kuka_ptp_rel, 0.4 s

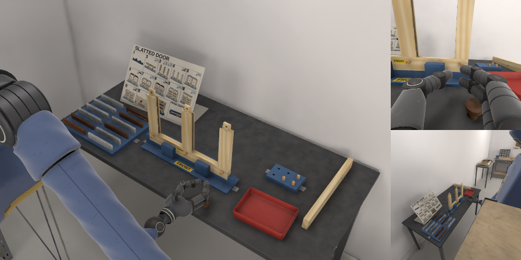R joints -1 55 -64 104 68 -7 131, 620 -410 57, 100 -5 1, -5 -100 -1, 14, tips 0 -19 177, 15 18 178, -15 17 178. Torso joints 807. Base. Camera -353 -1094 1331, 62 45 -64, 59 -80 0

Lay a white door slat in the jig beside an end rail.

PTP_REL {A1 0.07, A2 -0.05, A3 0.03, A4 -0.28, A5 -0.20, A6 -0.06, A7 0.33}
GRIP(14.1)
SET_base({forward -88.2, left 63.3, turn_left 0.37})
